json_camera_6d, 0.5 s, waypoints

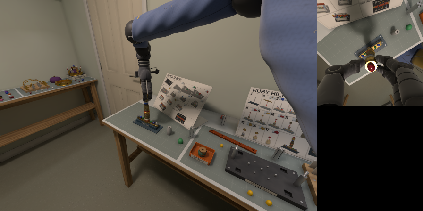R -77 -56 745, 1 88 47, 29 44 -85, 26, tips 0 -25 176, 15 23 178, -15 24 178. Base. Head 2 28. Camera 1365, 0 -88 -47
{"arm": {"position": [-0.077, -0.056, 0.745], "rotation": [0.957, -0.139, 0.253, 0.289, 0.445, -0.848], "gripper": 0.026, "thumb": [0.000, -0.025, 0.176], "index": [0.015, 0.023, 0.178], "middle": [-0.015, 0.024, 0.178]}, "base": [0.000, 0.000, 0.000], "head": [0.034, 0.488]}

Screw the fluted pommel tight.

{"arm": {"position": [-0.075, -0.055, 0.745], "rotation": [0.733, 0.309, -0.606, -0.680, 0.344, -0.647], "gripper": 0.011, "thumb": [0.000, 0.002, 0.165], "index": [0.015, 0.002, 0.170], "middle": [-0.015, 0.004, 0.171]}, "base": [0.000, 0.000, 0.000], "head": [0.034, 0.487]}
